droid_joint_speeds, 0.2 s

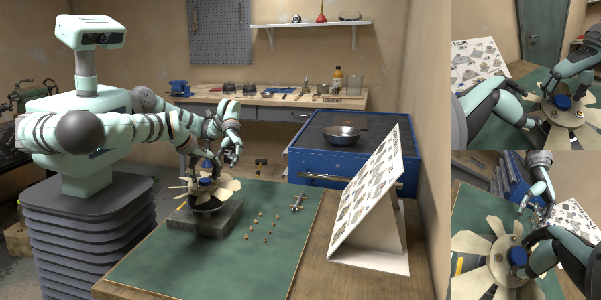R joints 100 52 -85 120 83 -61 74, 432 0 153, -3 2 -100, 71 70 -1, 48, tips 13 9 104, 20 70 106, 5 69 105. L joints 45 46 -22 116 99 -81 69, 466 80 175, -26 -59 -76, -92 40 0, 31, tips 13 -9 105, 13 -69 105, 5 -36 63. Torso joints 247. Base. Camera 885 -912 583, -37 87 -32, 93 37 -4

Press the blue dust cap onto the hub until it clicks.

[0.10, -0.03, -0.02, 0.06, -0.03, -0.14, 0.13, 0.40, 0.000, 0.000, 0.000, 0.000, 0.000, 0.000, 0.000, 0.000, 0.000, 0.00, 0.00, 0.00, 0.00, 0.00, 0.00, 0.00, 0.61, 0.000, 0.000, 0.000, 0.000, 0.000, 0.000, 0.000, 0.000, 0.000, 0.000, 0.000, 0.000, 0.00]
